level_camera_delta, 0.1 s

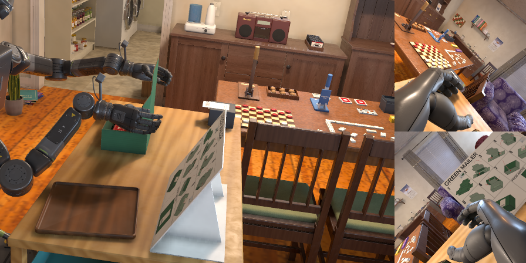R -77 587 1541, 77 17 62, 63 0 -78, 52, tips 15 13 124, 21 81 125, 4 80 125, -13 80 122, -28 83 109. L -68 588 1974, 74 17 -65, -66 0 -76, 52, tips 15 -13 125, 21 -80 125, 4 -80 125, -12 -81 121, -27 -83 109. Base. Camera 779, 5 38 92, 99 -12 0

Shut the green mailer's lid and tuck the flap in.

R502501510501499499501t500500500i500500500m500501500r500500500l500500500 L501499492499499499499t500500500i500500500m500500500r500500500l500499500 B500500500
